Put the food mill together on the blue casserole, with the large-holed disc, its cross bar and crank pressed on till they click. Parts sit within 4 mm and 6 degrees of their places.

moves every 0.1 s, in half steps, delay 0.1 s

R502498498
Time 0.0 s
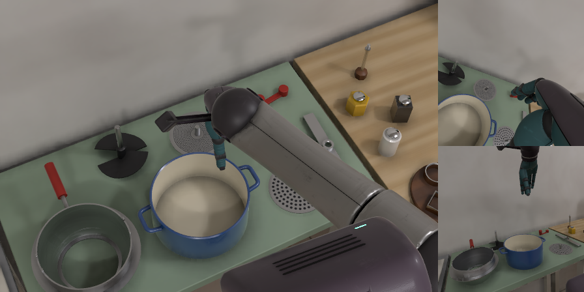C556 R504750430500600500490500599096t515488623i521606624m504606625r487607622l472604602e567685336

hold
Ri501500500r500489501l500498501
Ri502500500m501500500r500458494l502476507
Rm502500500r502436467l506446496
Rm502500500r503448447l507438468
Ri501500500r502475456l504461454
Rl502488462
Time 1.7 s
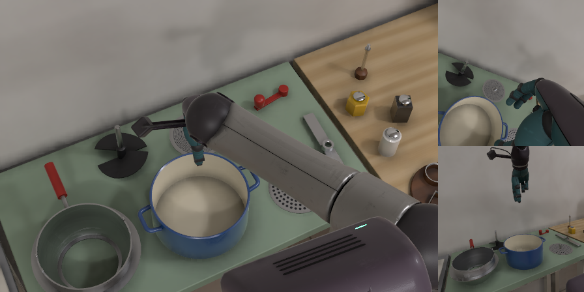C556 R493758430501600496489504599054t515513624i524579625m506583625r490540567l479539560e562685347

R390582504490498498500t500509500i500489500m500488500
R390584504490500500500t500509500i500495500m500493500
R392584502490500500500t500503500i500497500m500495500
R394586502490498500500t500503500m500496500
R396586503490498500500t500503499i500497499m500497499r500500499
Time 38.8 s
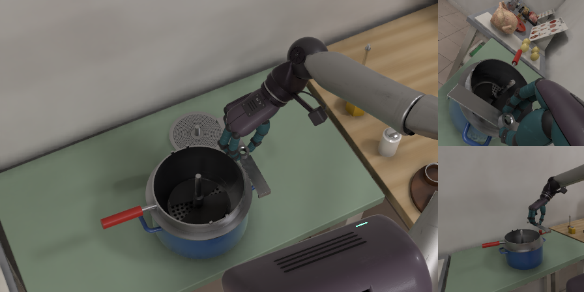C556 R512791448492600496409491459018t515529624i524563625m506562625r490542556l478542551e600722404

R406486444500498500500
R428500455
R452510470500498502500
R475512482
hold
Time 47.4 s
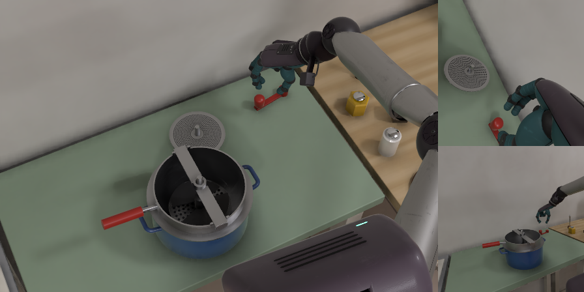C556 R536810505494600501411494545032t515523624i524570625m506570625r490541566l479539560e596735414

R548564577503536496500
R535556557502530498500
R522546536502522498500
R513530518502514498500
hold
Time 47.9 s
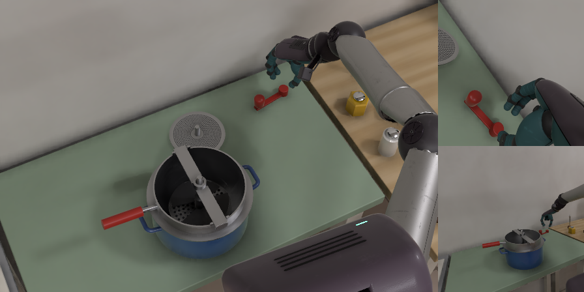C556 R545822519496600503423495563032t515523624i524570625m506570625r490541566l479539560e592745420

hold
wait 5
R498498498
hold
hold
R502508498
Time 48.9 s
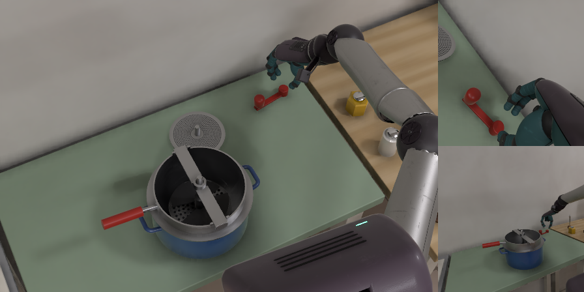C556 R545823519496600503424495565032t515523624i524570625m506570625r490541566l479539560e592746421

R504518501
R504534501
R504544501t500504500i500495500m500496500
R502542498
R502532498i500495500m500496500
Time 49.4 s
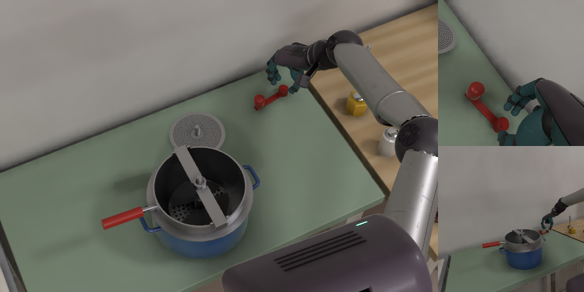C556 R545830520496600503424495565026t515526624i524567625m506567625r490541566l479539560e592750422

R500518498500498500500t500503500i500495500m500496500
R500508498t500503501i500495500m500496501
Ri500495500m500496501
Rt500498500i500499500m500495500
Rm500494500
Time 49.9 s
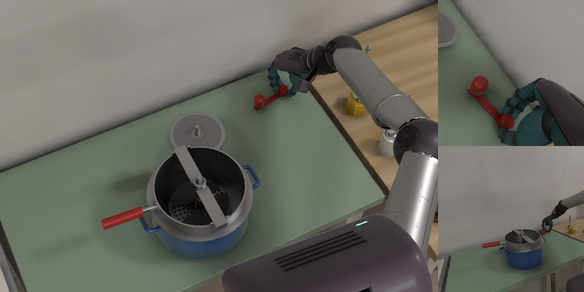C556 R545832520496600503423495564019t515528625i524562626m506563626r490541566l479539560e592752422

Rt500507499i499496499m500498499
Rt501517496i499493498m500497498r500500498l500500498
Rr500500497l501500497
R500492498t501513497m500495498
R501482496t502513496i498492497m500493497r500500497l501501497
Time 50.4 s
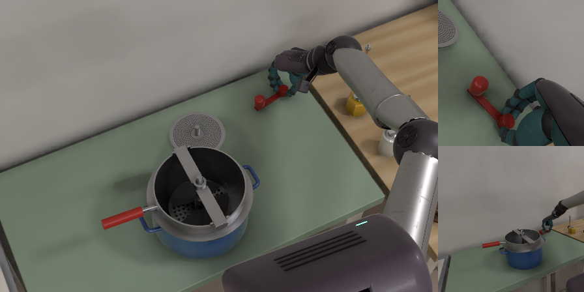C556 R545832520496600503423495564016t515530624i524561626m506562626r490541563l479539557e592752422

R496466489t502514496r500500497
R488448476l500500498e511460484
R475430455500500502500r500500497l500500498
R461420433l500500498
R449416416499500504500
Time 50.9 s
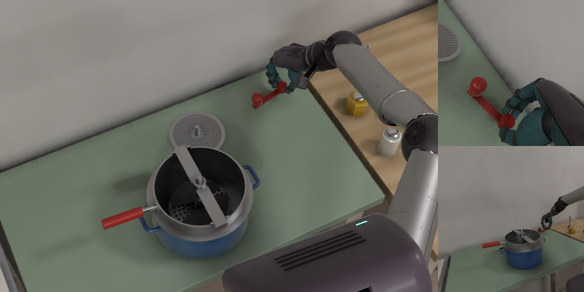C556 R543823515496600503423495564016t515530624i524561625m507561625r490540560l479540554e593745420

R443420403t502516495i499491497r500501498l500501498
R442426399498500502500t502518495m499493497
R439430394498500502500t502520494i498490497m499492497r499501498l500501498
R437432394i498489496m499491496
R437436392497500504500r499501499l500501499
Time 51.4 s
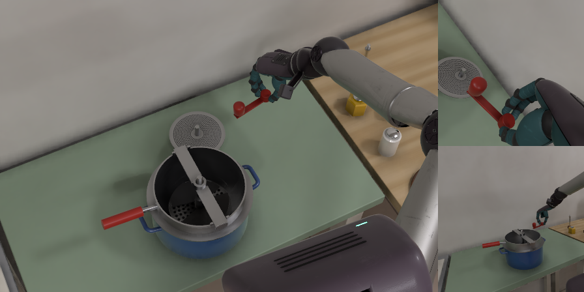C556 R529806493494600503424494564016t515531624i524561625m506561625r490541557l478541551e594720405

R435438390
R438442388
R436444388496500501500
R436446388
R434450387497500504500
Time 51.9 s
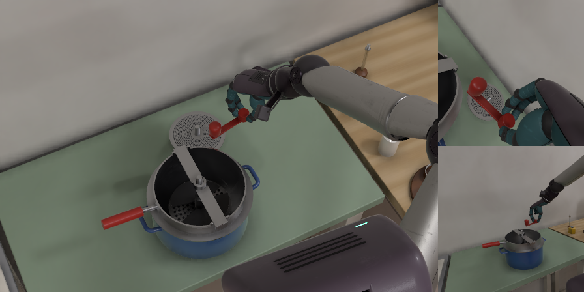C556 R517795473493600501424494565015t515530624i525560625m506561625r490542556l478542551e590707393

R432454385
R434462384497498504500
R432468383
R437484390
R443500403498500502500
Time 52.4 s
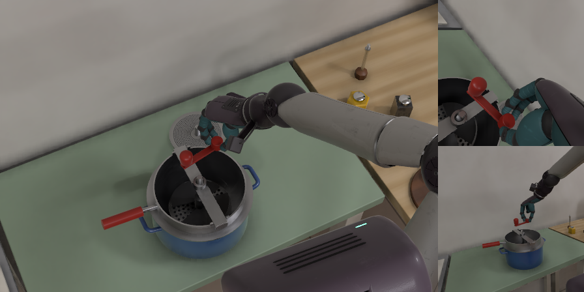C556 R503787449491600500424493564015t515530624i525560625m506561625r490542556l478542551e582695377

R458516426t503518494m500493497r500501499
R474522451t502514496i498492497m500495498
R488520474
R496512487
Rm500494498
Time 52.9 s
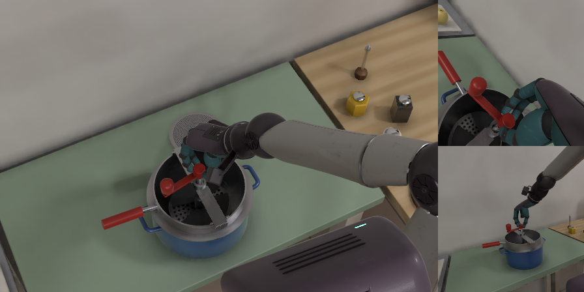C556 R495790437491600499424493565016t515530624i524561625m506561625r490543556l478542551e576691371

hold
hold
R502502498498500500500
R502504498494500499500
R504508499492500497500
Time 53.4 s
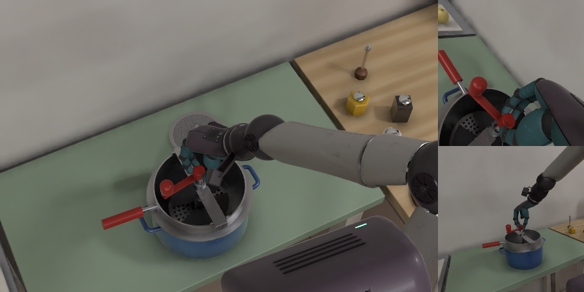C556 R495791437491600499424494565016t515530624i524561625m506561625r490543556l478542551e576691371

R504510501
R504514499496500497500
R502516498
R502516498
R502516498
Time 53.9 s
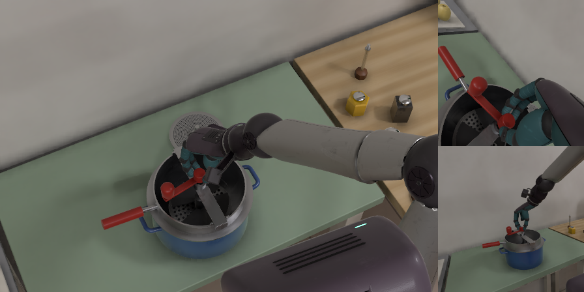C556 R496794437492600495424497565016t515530624i524561625m506561625r490543556l478542551e575692374

R503512496
hold
hold
hold
hold
hold
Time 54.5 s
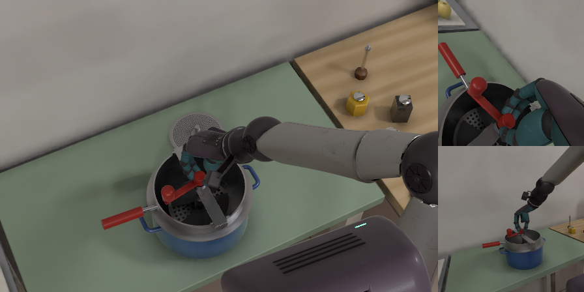C556 R496796437492600495424497565016t515530624i524561625m506561625r490543556l478542551e575693375

R502498498
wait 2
Rt501507498i499495499m500497499
R502496498t500501500i500499500m500499500
Rt500498500i500502500m500502500
R502494498t500496500i500504500m500504500
R502486498t500492500i500510500m500510500r500499502l500499501
R502478500i499509500m500509500r500497503l501497503
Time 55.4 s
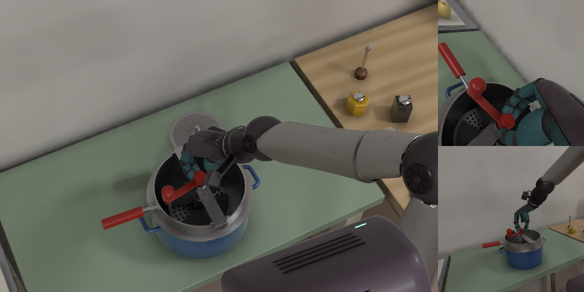C556 R496795437492600495424497565021t515528625i524563625m506563625r490543556l478542551e575692375

R492474509t500496500i499506500m500506500r500498506l500499504
R483474519r500499504l500499503
R475484526t500501500r500500503l500501504
R475494526r500500502l501499504
R483506517r500500502l501499504
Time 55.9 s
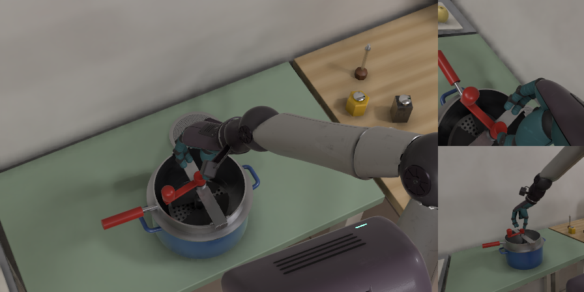C556 R493791440492600495424497565035t515522625i523572626m506572625r490540561l478540555e574692375

R492514509r500500502
R500518502r500500502
R502522498r500500502
R502526498r500500502
R502530498t500501500
